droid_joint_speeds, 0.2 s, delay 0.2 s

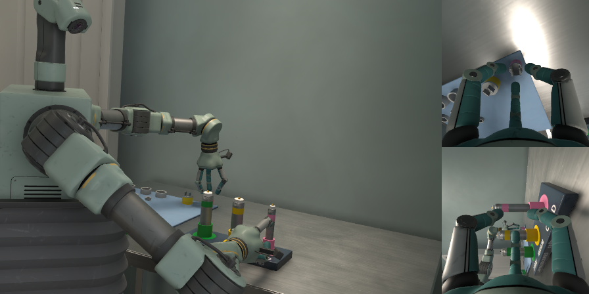R joints 51 35 -86 107 -44 -34 -33, 558 18 98, 70 71 0, -36 35 -87, 47, tips 0 -32 147, 27 16 147, -27 16 147. L joints 80 53 -80 45 -128 95 -75, 588 578 70, 13 8 -99, 77 -63 5, 37, tips 0 27 147, 23 -13 146, -23 -13 147. Torso joints 433. Base. Camera 33 -1167 520, 31 94 -16, 95 -30 8

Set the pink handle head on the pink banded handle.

[0.00, 0.00, 0.00, 0.00, 0.00, 0.00, 0.00, 0.66, 0.000, 0.000, 0.000, 0.000, 0.000, 0.000, 0.000, 0.000, 0.000, -0.09, -0.02, 0.03, -0.04, 0.04, -0.10, 0.02, 0.74, 0.000, 0.000, 0.000, 0.000, 0.000, 0.000, 0.000, 0.000, 0.000, 0.000, 0.000, 0.000, 0.00]
